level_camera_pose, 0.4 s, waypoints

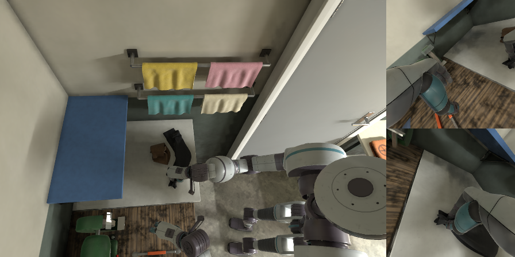R 0 1305 387, -4 100 1, -93 -4 38, 0, tips 20 44 154, 25 65 155, 6 64 154. L -27 1186 101, -6 100 2, 96 6 -29, 62, tips 21 -17 153, 30 -99 154, 6 -99 154. Base. Camera 2227, 7 87 48, 100 -8 0
R500826347496600501407496538000t500500500i500500500m500500500 L493796275494600502596506471062t500500500i500500500m500500500 B500500500

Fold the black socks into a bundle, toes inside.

R500823347493600499407494537000t505530488i504479491m501492496
